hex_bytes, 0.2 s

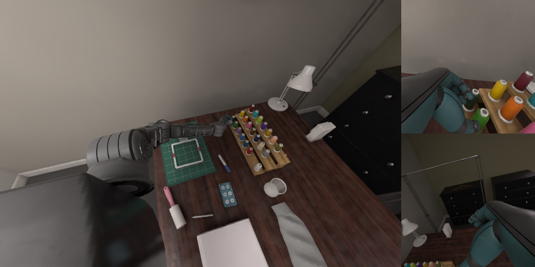R 356 153 -44, -4 69 73, 100 1 4, 96, tips 15 -12 123, 21 106 124, 4 106 125, -13 107 122. L 231 761 632, 75 62 22, 29 -1 -96, 39, tips 16 -21 124, 24 -75 126, 6 -75 125, -10 -40 66. Base. Camera 846, 0 82 57, 100 0 0

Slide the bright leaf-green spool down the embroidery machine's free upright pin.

8008008008008008000008008008008008008008008008008008008007FD80E8F5800800800A657FF7ED7FA80080D7FD7FB8137FE800800800800800800
